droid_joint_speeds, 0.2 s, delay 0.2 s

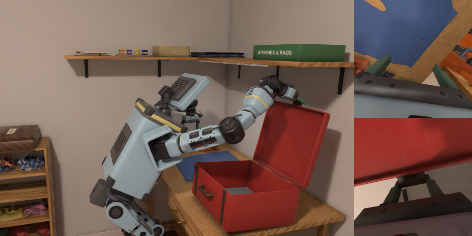R joints 141 38 -65 61 -115 71 -161, 735 -350 543, 90 4 -44, -4 100 0, 60. L joints 134 63 -80 130 110 -103 -1, 370 267 242, 0 0 -100, -94 -34 0, 110. Torso joints 370. Base. Camera -280 -1638 767, 27 94 -21, 96 -28 2

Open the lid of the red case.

[0.01, 0.09, 0.01, 0.18, 0.01, 0.08, 0.08, 0.48, 0.00, 0.00, 0.00, 0.01, 0.00, 0.00, 0.01, 0.00, 0.000, 0.000, 0.000, 0.00]
